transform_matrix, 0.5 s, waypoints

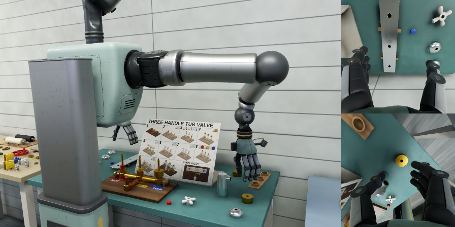R 338 -467 113, -3 -2 -100, -72 -70 3, 57, tips 0 -39 145, 23 37 147, 0 37 147, -23 37 147. L 537 267 136, 1 0 -100, 8 100 0, 126, tips 0 76 145, 23 -73 146, 0 -74 147, -23 -75 147. Base. Camera -732 -697 545, 88 45 -17, 45 -89 -4
right matrix: 0.699 -0.715 -0.026 0.338 -0.715 -0.698 -0.018 -0.467 -0.005 0.031 -0.999 0.113; gripper: 0.057; thumb: 0.000 -0.039 0.145; index: 0.023 0.037 0.147; middle: 0.000 0.037 0.147; ring: -0.023 0.037 0.147
left matrix: -0.996 0.083 0.011 0.537 0.083 0.997 0.002 0.267 -0.011 0.003 -1.000 0.136; gripper: 0.126; thumb: 0.000 0.076 0.145; index: 0.023 -0.073 0.146; middle: 0.000 -0.074 0.147; ring: -0.023 -0.075 0.147
base: 0.000 0.000 0.000

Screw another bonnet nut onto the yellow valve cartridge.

right matrix: 0.864 -0.504 -0.010 0.336 -0.504 -0.863 -0.031 -0.481 0.006 0.032 -0.999 0.075; gripper: 0.058; thumb: 0.000 -0.039 0.144; middle: 0.000 0.036 0.147; ring: -0.023 0.036 0.147
left matrix: -0.996 0.083 0.010 0.537 0.083 0.997 0.002 0.268 -0.010 0.002 -1.000 0.135; thumb: 0.000 0.075 0.145; index: 0.023 -0.074 0.146; ring: -0.023 -0.074 0.147
